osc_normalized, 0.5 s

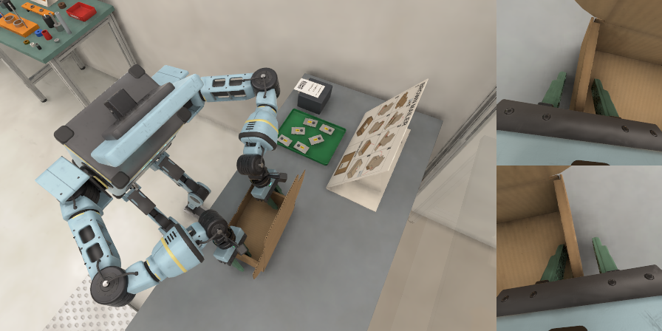R 606 -105 843, 48 -5 -88, 11 -99 12, 42. L 586 143 844, 47 5 -88, 10 -100 0, 42. Base. Camera 814 -254 1864, -34 39 -86, 82 56 -7

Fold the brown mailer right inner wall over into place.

[-0.002, 0.028, 0.039, 0.172, 0.023, 0.005, 0.23, 0.000, 0.000, 0.000, 0.000, 0.000, 0.000, 0.23, 0.000, 0.000, 0.000]
